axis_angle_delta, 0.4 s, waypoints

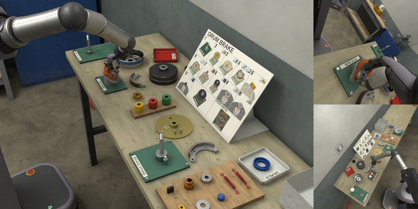R 471 -202 93, 1 -1 -100, -7 100 -1, 19, tips 12 23 104, 20 54 105, 4 55 104, -8 36 46. Base. Camera -157 -1414 898, 47 66 -59, 82 -58 0

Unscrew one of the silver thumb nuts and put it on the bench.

position: 0.2 0.1 0.0; rotation: 0.01 0.01 1.00 46.8; gripper: 0.4; thumb: 0.4 2.8 -1.1; index: -0.3 -1.2 -0.4; middle: 0.1 -1.2 -0.5; ring: 0.0 0.0 0.0
base: 0.0 0.0 0.0
